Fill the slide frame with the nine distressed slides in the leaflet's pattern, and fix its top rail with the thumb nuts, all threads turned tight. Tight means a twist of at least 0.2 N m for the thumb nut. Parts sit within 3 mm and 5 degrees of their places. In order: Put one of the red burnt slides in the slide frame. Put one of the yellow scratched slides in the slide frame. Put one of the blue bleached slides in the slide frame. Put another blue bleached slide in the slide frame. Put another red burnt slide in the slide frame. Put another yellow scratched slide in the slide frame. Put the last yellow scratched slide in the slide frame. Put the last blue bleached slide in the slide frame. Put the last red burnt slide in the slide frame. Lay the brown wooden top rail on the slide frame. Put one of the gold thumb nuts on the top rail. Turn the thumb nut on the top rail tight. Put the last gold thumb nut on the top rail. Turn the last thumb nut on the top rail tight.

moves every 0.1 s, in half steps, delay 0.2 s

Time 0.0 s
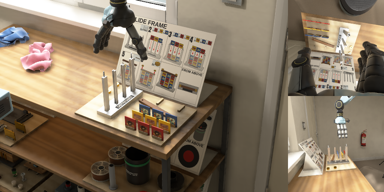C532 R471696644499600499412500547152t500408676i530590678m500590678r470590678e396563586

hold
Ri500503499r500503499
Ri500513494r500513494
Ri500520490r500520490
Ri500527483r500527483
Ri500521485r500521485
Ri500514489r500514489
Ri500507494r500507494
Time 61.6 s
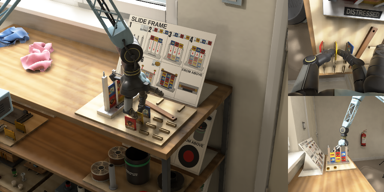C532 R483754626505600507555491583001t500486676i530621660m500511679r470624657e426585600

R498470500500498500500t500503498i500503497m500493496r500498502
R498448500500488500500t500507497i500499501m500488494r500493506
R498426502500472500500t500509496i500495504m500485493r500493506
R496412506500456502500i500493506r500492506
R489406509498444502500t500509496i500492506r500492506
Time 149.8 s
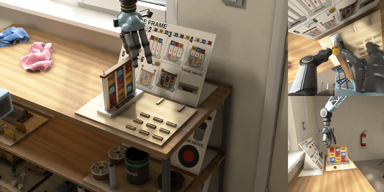C532 R479716678500600499546500411022t500476676i530599675m500522678r470597675e393580638

Rt500493500i500514492m500507500r500514492
Rt500493500i500516490r500517490
Rt500496500i500514490m500503500r500518489
Ri500511491r500514489
Ri500511492r500510492
R500488500
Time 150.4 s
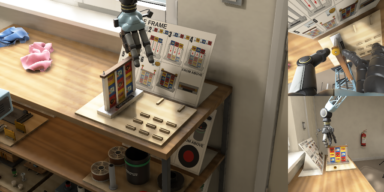C532 R479716678500600500546500411036t500469676i530614665m500528678r470616664e393580638

R500466500500496500500i500505496r500503497
R484458501500478500500r500501499
R458468505500448500500r500501499
R441488508500426500500
R439508508500416500500
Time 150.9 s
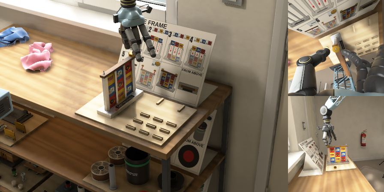C532 R476710678500600500557500418036t500469676i530624657m500528678r470624657e390575633

R445524507500414500500
R454530505498416500500
R462534504498416500500
R468538504500414500500
R472540502500414502500
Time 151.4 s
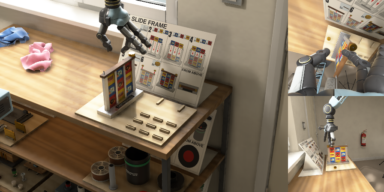C532 R462714680501600499599499484036t500469676i530624657m500528678r470624657e389572628

R476542503500416500500
R480546503500416500500
R482546501500414500500
R486546501500414500500e543518487
R488550501500416500500
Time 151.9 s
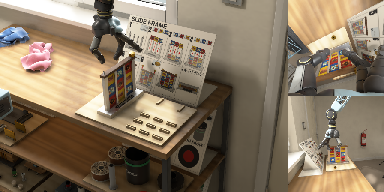C532 R455726681500600500579500561036t500469676i530624657m500528678r470624657e397574625

R490554501500416500500
R492556502500414500500
R492560500500418500500
R494564500500422500500
R498562500500436500500
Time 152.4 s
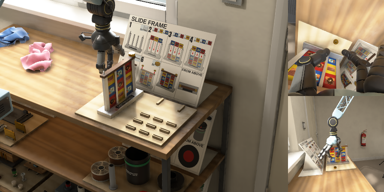C532 R452740682500600500509500600036t500469676i530624657m500528678r470625657e410582624

R498550500500458500500
R498532500502476498500
R500514498
R500502498
hold
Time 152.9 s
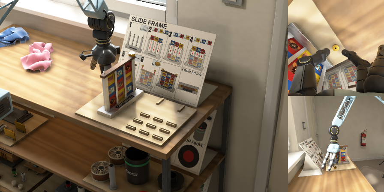C532 R451753682500600500465500594036t500469676i530624657m500528678r470624657e417589625

hold
R502510500
R504520500
R504528500
R500528500
